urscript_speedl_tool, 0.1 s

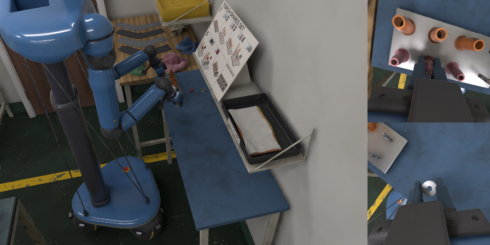R -74 1116 1373, 25 86 44, 87 0 -50, 29. L -164 1159 1642, 27 96 9, 32 0 -95, 18. Base. Camera 1196, -3 68 74, 100 4 0

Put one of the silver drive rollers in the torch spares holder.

speedl(in_tool([0.000, 0.000, 0.000, 0.00, 0.00, 0.00]), a=5) # right
rq_move(191) # right
speedl(in_tool([-0.003, 0.000, 0.009, 0.00, 0.00, 0.00]), a=5) # left
rq_move(221) # left
set_base([0.000, 0.000, 0.00])
